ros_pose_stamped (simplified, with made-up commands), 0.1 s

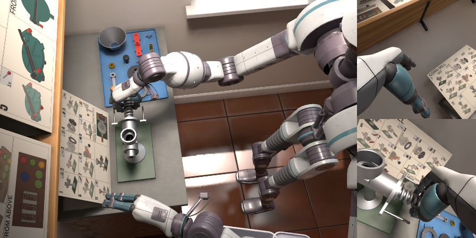R 715 -141 1034, -1 1 -100, 100 4 -1, 32, tips 21 32 153, 29 84 154, 6 84 154. L 696 301 1216, 60 -22 -77, -72 26 -64, 119, tips 21 14 152, 30 -130 154, 6 -130 154. Base. Camera 571 515 2225, -4 -44 -90, -100 8 0
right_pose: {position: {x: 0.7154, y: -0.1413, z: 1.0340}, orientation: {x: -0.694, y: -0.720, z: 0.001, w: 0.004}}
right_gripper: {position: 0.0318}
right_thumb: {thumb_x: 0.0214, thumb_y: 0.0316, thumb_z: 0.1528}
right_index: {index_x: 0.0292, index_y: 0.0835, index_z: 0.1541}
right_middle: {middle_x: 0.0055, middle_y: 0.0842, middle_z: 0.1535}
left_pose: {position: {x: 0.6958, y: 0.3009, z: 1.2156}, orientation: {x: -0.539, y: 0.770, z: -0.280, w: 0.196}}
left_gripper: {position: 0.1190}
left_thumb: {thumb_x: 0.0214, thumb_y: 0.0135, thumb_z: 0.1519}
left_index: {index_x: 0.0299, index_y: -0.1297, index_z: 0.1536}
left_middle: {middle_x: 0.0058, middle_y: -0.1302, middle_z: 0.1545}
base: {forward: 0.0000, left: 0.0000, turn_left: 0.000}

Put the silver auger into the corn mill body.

right_pose: {position: {x: 0.7148, y: -0.1355, z: 1.0360}, orientation: {x: -0.694, y: -0.720, z: 0.000, w: 0.005}}
right_gripper: {position: 0.0168}
right_thumb: {thumb_x: 0.0242, thumb_y: 0.0561, thumb_z: 0.1459}
right_index: {index_x: 0.0291, index_y: 0.0665, index_z: 0.1491}
right_middle: {middle_x: 0.0058, middle_y: 0.0782, middle_z: 0.1516}
left_pose: {position: {x: 0.6953, y: 0.3010, z: 1.2160}, orientation: {x: -0.539, y: 0.770, z: -0.280, w: 0.196}}
left_thumb: {thumb_x: 0.0213, thumb_y: 0.0135, thumb_z: 0.1519}
left_index: {index_x: 0.0300, index_y: -0.1296, index_z: 0.1536}
left_middle: {middle_x: 0.0058, middle_y: -0.1301, middle_z: 0.1545}
base: {forward: 0.0000, left: -0.0001, turn_left: 0.000}
